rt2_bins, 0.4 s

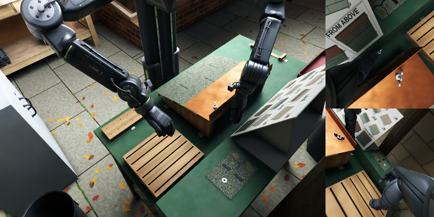R 371 -382 1001, -1 1 -100, 96 29 0, 29, tips 12 10 104, 13 68 105, 5 36 62, -8 34 56, -18 33 50. L 414 -96 943, -74 -10 -67, -68 3 74, 24, tips 47 -87 62, 22 -120 81, 4 -128 85, -15 -119 85, -33 -103 72. Base. Camera 724 -628 1625, -53 38 -76, 65 76 -8

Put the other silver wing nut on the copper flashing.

0 128 128 128 128 128 128 162 128 128 128 128 128 128 128 128 128 128 128 128 128 128 128 136 91 116 115 135 171 178 128 128 128 128 128 128 128 128 128 128 128 128 128 128 128 128 128 128
